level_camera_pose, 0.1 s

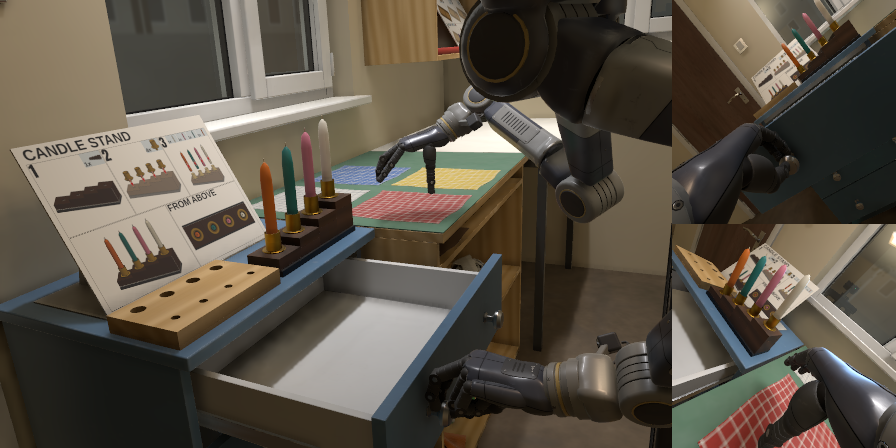R 135 278 1206, -31 95 0, -95 -31 1, 96, tips 15 -12 123, 21 106 124, 4 106 125, -13 107 122, -28 104 102. L 123 452 617, -51 81 28, 72 58 -38, 7, tips 15 -51 120, 24 -73 126, 5 -73 126, -10 -43 56, -22 -41 51. Base. Camera 1121, -2 29 96, 100 8 0
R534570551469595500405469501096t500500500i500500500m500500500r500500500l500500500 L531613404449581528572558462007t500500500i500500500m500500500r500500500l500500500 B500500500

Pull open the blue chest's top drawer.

L532614404449582528572558461000t504483490i499519495m500518494
